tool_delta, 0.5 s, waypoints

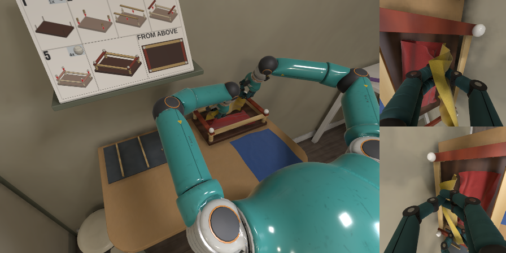R 253 559 817, -19 87 46, 36 50 -79, 0, tips 0 -4 143, 12 2 144, -12 4 145. L 115 619 742, -13 86 49, -36 -50 79, 0, tips 0 10 143, 12 -2 145, -12 -2 145. Base. Camera 719, -2 69 72, 100 3 0

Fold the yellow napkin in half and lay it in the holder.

R497496492500500500500t500505497i500495498m500493497 Lt500493496i500506497m500506497 B501500500
